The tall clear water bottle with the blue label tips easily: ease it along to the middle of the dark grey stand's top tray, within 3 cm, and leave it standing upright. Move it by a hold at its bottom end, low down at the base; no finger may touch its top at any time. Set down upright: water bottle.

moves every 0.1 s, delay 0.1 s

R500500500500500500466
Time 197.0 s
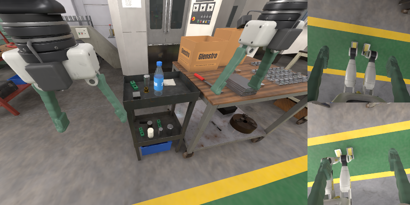C542 R562548316500600500598500521124e618465266 L462555287500600500598500521124e396475258

R503502501502500503500
R506505503504500507500
R511508505507499511500
R514510507509499514500
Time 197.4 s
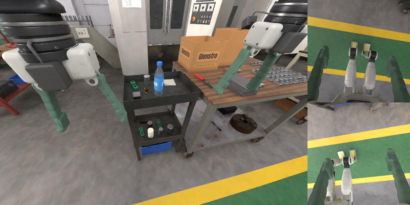C542 R565550317491599506597508521101e629471263 L462555287500600500598500521124e396475258

R513511509510499516500
R511511510510499516500
R509511511510498516500
R508511512510498517500
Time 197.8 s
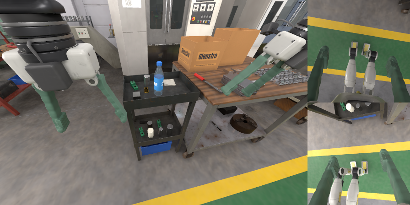C542 R570555321467592519592528526090e652494258 L462555287500600500598500521124e395475258

R507511513509497517500
R506511515509497516500
R504510516510497516500
R501509517510497516500
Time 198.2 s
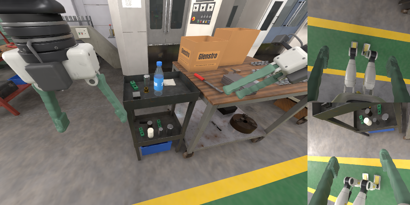C542 R572560327443577529581546536090e664525255 L462555287500600500598500521124e395475258

R500510519510496515500
R499510521510495515500
R496509523510495516500
R493509525509495516500
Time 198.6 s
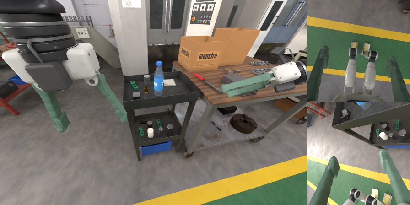C542 R571564336425556534566558549090e666552253 L462555287500600500598500521124e395475258

R490509527510494514500
R488509530511493514500
R489507527509495511500e500495503
R492505518506497507500e502484503
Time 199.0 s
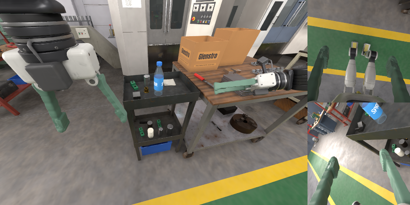C542 R567568348412536533548562562090e665556254 L462555287500600500598500521124e396475258

R493503511504498504500e501484504
R493501509503498503500e500485507
R495501510503499502500
R498503510502499502500
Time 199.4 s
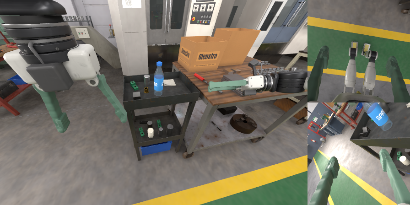C542 R564569353410530531543561567090e665549256 L462555287500600500598500521124e396475258

R496502510503498503500e496511510
R495503510503498503500e494518512
R495502510502498502500e493518511
R493503513503498502500e490522517
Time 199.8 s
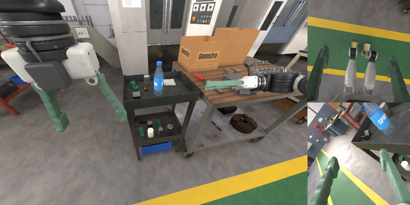C542 R562570357408525529539560570090e663556261 L462555287500600500598500521124e396475258

R489505519505496502500
R485506523506495502500
R484506525506495502500
R482508527506495500500
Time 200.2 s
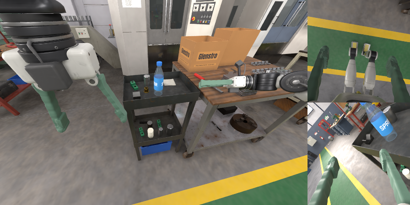C542 R556572366405519525531555578090e654567273 L462555287500600500598500521124e396475258

R480508529507494498500
R478509531507494497500
R477511533507494494500e464495544
R476512533508494492500e461488545
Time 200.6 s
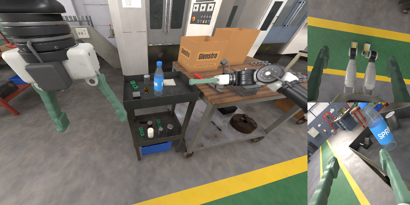C542 R547577380404521517525545586090e640568292 L462555287500600500598500521124e396475258

R475513532508494489500
R476516530508495487500
R477517528508495485500
R479519526508495483500
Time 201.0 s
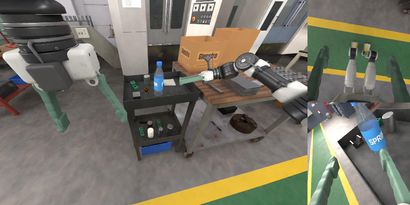C542 R536583392407536511523530593090e622557310 L462555287500600500598500521124e396475258

R482519523508496482500
R484520519507497481500
R486521516507498481500
R487522513507499481500
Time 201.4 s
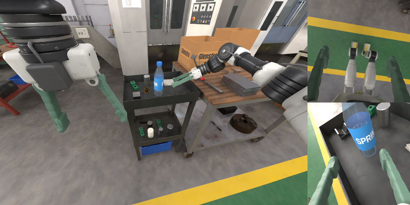C542 R529592401419558511523513597090e605544319 L462555287500600500598500521124e396475258

R490522510506499482500
R492518507505499486500
R495513504503500490500
R498506502502500495500
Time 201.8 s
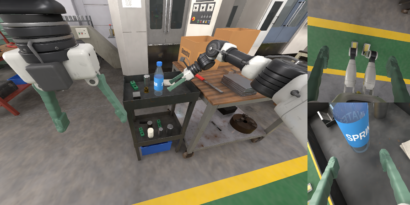C542 R525600404433572515522501597090e597541321 L462555287500600500598500521124e396475258

hold
hold
R490507502
R480514505
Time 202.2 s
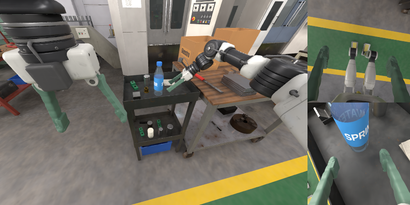C542 R524601405433573516522500597090e595542322 L462555287500600500598500521124e395475258

R472518507
R471517508
R470519507
R472518507
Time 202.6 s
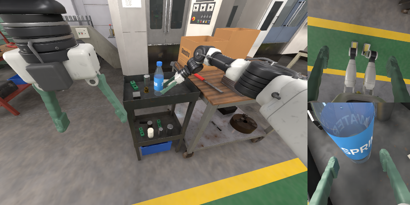C542 R512609407433573515522500598090e581544324 L462555287500600500598500521124e396475258

R478516505
R486510504
R494505503
hold
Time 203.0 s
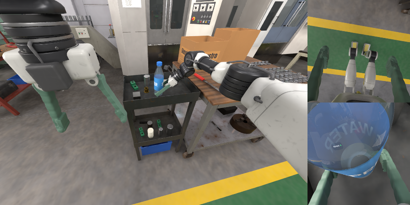C542 R505614409433573515522500598090e571546324 L462555287500600500598500521124e396475258

hold
R500500500499500500473
R500500500
hold
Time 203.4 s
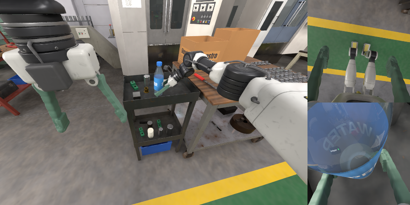C542 R505614409433573515522501598082e569545324 L462555287500600500598500521124e396475258

L500500500
hold
hold
hold
R500498501
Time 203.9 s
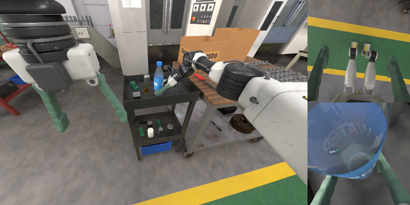C542 R505614409433573515522501597065e568545324 L462555287500600500598500521124e396475258

R500496504
R500495507
R500493508
R500493506
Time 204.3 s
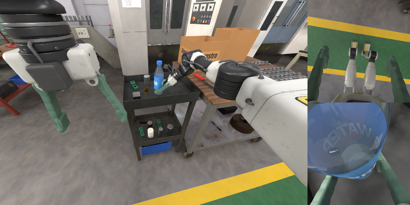C542 R505612411433573514522501598065e563544323 L462555287500600500598500521124e396475258

hold
R500499500501501500500
hold
R501499500500500500500
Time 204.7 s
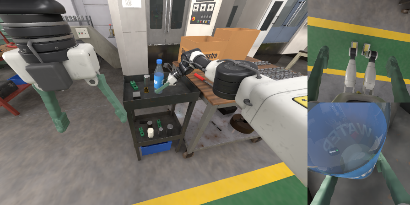C542 R505611412434573516523500597065e563543323 L462555287500600500598500521124e395475258

hold
hold
hold
hold
Re507499501
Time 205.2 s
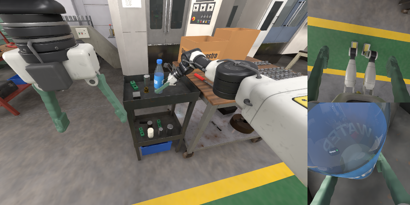C542 R505611412434573515523500597065e563543323 L462555287500600500598500521124e395475258

Re512498501
R500499500e513498500
R501501498499503500500e524499500
R502500497500507500500e535505501
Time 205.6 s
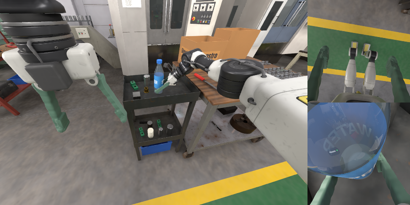C542 R505612412434574516524501597065e570543324 L462555287500600500598500521124e396475258

R504496506501510500500
R503495515501513500500
R499499516500515501500
R499500513500515501500
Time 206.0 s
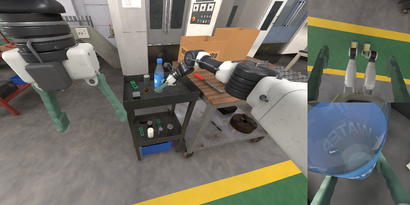C542 R505611416438573528542500591065e578546324 L462555287500600500598500521124e396475258

R499500510500512500500
R500501506500509500500
R499504502
R500506500501501500500
